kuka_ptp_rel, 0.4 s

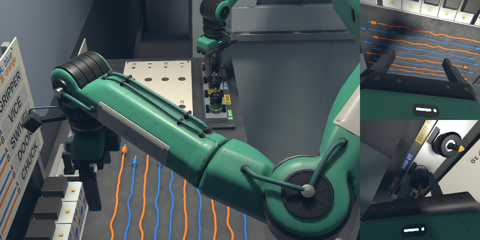R joints 23 72 -65 111 56 -60 -91, 377 -416 936, 0 1 -100, 71 70 1, 37. L joints 49 41 -49 92 61 -101 37, 619 296 1117, 0 0 -100, 0 -100 0, 110. Torso joints 902. Base. Camera 456 890 1676, 2 -81 -59, -100 -1 -2

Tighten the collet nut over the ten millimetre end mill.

R: PTP_REL {A1 -4.84, A2 -0.76, A3 5.75, A4 0.04, A5 -0.74, A6 -1.17, A7 46.73}
R: GRIP(25.1)
L: PTP_REL {A1 -0.02, A2 0.04, A3 0.01, A4 0.06, A5 0.01, A6 0.00, A7 0.02}
